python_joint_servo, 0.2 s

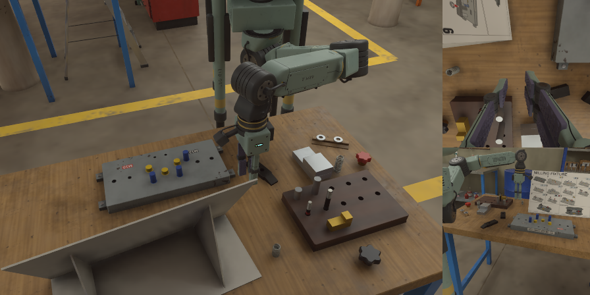R joints -38 110 79 91 69 99 19, 732 -102 115, 0 0 -100, -97 -24 0, 28. Torso joints 558. Base. Camera 1359 -198 731, -76 3 -65, 6 100 -2
arm.servo_j([-0.657, 1.927, 1.386, 1.590, 1.206, 1.734, 0.327])
arm.gripper.move(0.028)
torso.move(0.558)
base.move(0.000, 0.000, 0.000)

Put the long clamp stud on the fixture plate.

arm.servo_j([-0.740, 1.916, 1.381, 1.543, 1.228, 1.759, 0.454])
